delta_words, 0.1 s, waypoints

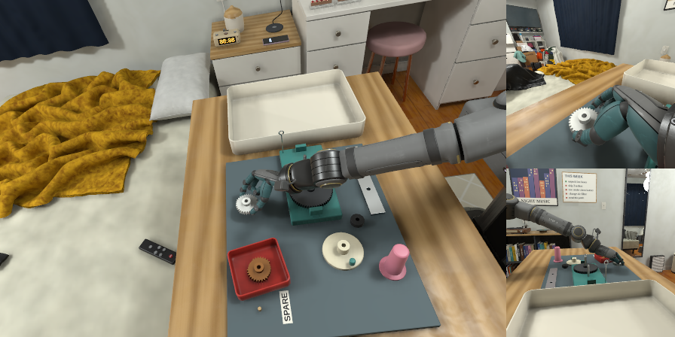R -92 582 411, -62 71 -33, -47 0 88, 29, tips 13 10 105, 12 65 105, 5 37 57. Base. Camera 634, -10 75 66, 99 14 0

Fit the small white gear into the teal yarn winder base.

R right 60 up 33 away 43 ccw 15 close 14t501518498i502483497m500500498 B500500500
